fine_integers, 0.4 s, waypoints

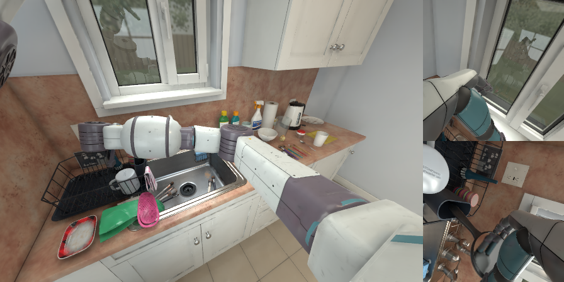R 839 -2 275, 43 -83 -36, 86 50 -13, 107, tips 20 -5 153, 31 122 154, 6 124 155. L 894 -91 817, 50 -55 -67, -74 -67 0, 119, tips 21 14 152, 30 -130 154, 6 -130 154. Camera 158 -39 611, 76 -37 -54, -43 -90 0
83855,-217,27479,9305,18027,-8056,10720,2005,-478,15306,3108,12211,15387,572,12354,15505,89372,-9131,81723,23868,-10497,10491,11900,2139,1353,15193,2992,-12960,15360,579,-13012,15448

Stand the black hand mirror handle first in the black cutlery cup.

84054,1352,21479,10796,18129,-9325,9265,2249,2449,15459,2967,9780,15589,566,12125,15496,89294,-9120,81694,23861,-10492,10499,11900,2134,1348,15195,2992,-12955,15362,579,-13005,15450
